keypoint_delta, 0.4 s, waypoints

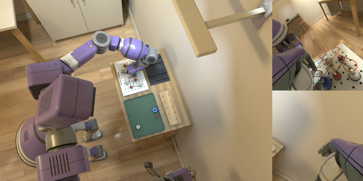R 157 896 -39, 0 100 0, 96 0 27, 96, tips 15 -12 123, 21 106 124, 4 106 125, -13 107 122. L -15 1241 557, 0 100 0, 95 -1 30, 20, tips 16 -23 107, 17 -71 108, 6 -45 65, -10 -42 57. Base. Camera 1298, 0 94 33, 100 0 0

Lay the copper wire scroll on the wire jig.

R500500500 L501505501484500492512499502t500496498i501504498m500500500r500501501
